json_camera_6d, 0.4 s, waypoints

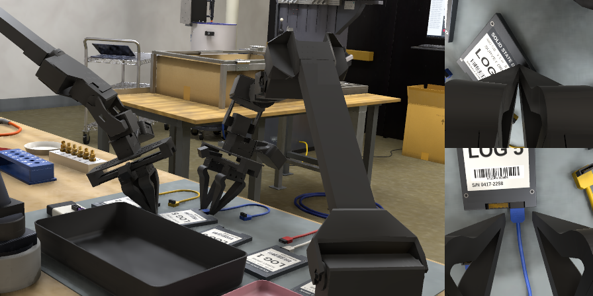R -20 103 1088, -34 94 2, -53 -21 83, 27. L -114 104 1036, 40 90 19, -91 36 23, 0. Camera 1206, 5 -97 -22
{"right": {"position": [-0.020, 0.103, 1.088], "rotation": [-0.780, -0.270, -0.564, -0.525, -0.207, 0.825], "gripper": 0.027}, "left": {"position": [-0.114, 0.104, 1.036], "rotation": [-0.137, 0.262, -0.955, -0.906, 0.357, 0.228], "gripper": 0.000}}

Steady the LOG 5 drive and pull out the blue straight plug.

{"right": {"position": [-0.020, 0.103, 1.089], "rotation": [-0.780, -0.269, -0.565, -0.524, -0.211, 0.825], "gripper": 0.013}, "left": {"position": [-0.114, 0.104, 1.036], "rotation": [-0.133, 0.261, -0.956, -0.906, 0.358, 0.224], "gripper": 0.000}}
